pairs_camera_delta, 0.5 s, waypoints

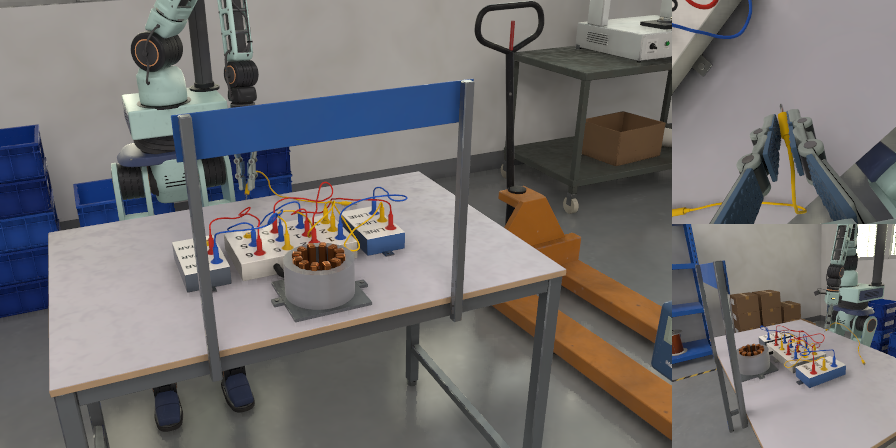R -236 -111 1811, 1 96 29, -98 -5 20, 11. Base. Camera 1546, -3 -91 -41

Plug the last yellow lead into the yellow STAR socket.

position x=-105 y=+15 z=-44 rotation rx=+14.2 ry=+26.8 rz=+5.3 grip=-11 | base forward=+0 left=+0 turn_left=+0.0
